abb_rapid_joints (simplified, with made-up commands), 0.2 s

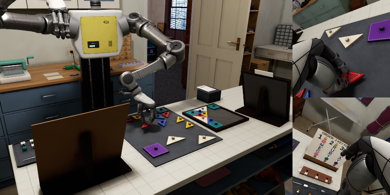R joints 73 72 -29 115 -102 102 -126, 531 -241 1318, 0 0 -100, 100 0 0, 104, tips 9 -10 133, 25 112 135, 7 113 135, -11 113 131. L joints 65 32 -93 105 40 -100 143, 600 104 881, 0 0 -100, -64 -77 0, 6, tips 16 -38 134, 26 -61 136, 7 -59 135, -11 -43 66. Torso joints 824. Base. Camera 1603 -327 1423, -86 37 -35, 39 92 0
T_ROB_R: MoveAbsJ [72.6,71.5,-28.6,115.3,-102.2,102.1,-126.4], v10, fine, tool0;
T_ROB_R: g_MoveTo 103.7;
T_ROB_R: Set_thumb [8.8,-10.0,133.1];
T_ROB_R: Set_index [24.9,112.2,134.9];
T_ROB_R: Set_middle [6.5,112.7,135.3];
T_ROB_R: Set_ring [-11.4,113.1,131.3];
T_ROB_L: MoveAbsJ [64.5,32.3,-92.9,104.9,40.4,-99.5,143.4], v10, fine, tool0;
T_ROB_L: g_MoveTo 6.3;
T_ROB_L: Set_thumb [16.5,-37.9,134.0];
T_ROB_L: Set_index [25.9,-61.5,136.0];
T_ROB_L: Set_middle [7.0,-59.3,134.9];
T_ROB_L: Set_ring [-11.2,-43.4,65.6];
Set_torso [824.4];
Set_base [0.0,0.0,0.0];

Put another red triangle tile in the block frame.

T_ROB_R: MoveAbsJ [72.6,71.5,-28.6,115.3,-102.2,102.2,-126.3], v10, fine, tool0;
T_ROB_L: MoveAbsJ [63.9,39.5,-93.9,110.8,39.3,-98.2,143.2], v300, fine, tool0;
T_ROB_L: g_MoveTo 0.0;
T_ROB_L: Set_thumb [17.1,-45.9,131.8];
T_ROB_L: Set_index [24.8,-55.9,134.2];
T_ROB_L: Set_middle [6.9,-57.3,133.9];
T_ROB_L: Set_ring [-11.2,-44.5,62.6];
